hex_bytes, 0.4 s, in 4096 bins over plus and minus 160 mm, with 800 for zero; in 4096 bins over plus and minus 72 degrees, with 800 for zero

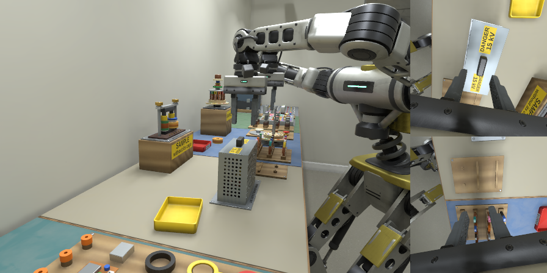R 222 106 983, 0 100 0, -99 0 13, 36. L 111 120 748, 0 100 0, -95 0 32, 42. Base. Camera 335, 0 22 98, 100 -2 0

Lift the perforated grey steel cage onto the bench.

800800800800800800ABE826846A837F38067F69E3800800800
